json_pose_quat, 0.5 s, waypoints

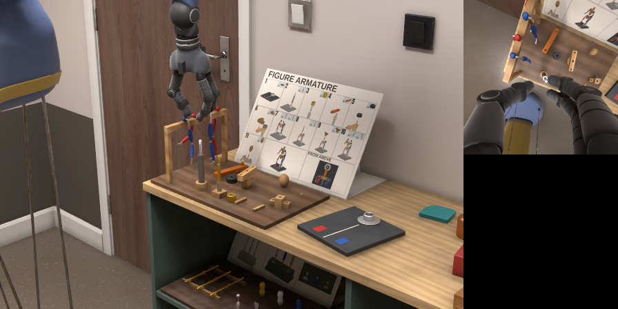R 688 -67 234, 12 1 -99, 18 -98 1, 24, tips 0 -24 176, 15 22 178, -15 22 178. Base. Camera -770 -1289 825, 75 56 -35, 60 -80 -1
{"arm": {"position": [0.688, -0.067, 0.234], "rotation": [0.001, -0.994, -0.091, -0.061], "gripper": 0.024, "thumb": [0.000, -0.024, 0.176], "index": [0.015, 0.022, 0.178], "middle": [-0.015, 0.022, 0.178]}, "base": [0.000, 0.000, 0.000]}

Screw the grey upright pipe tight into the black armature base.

{"arm": {"position": [0.685, -0.080, 0.144], "rotation": [-0.001, -0.996, -0.089, -0.005]}}
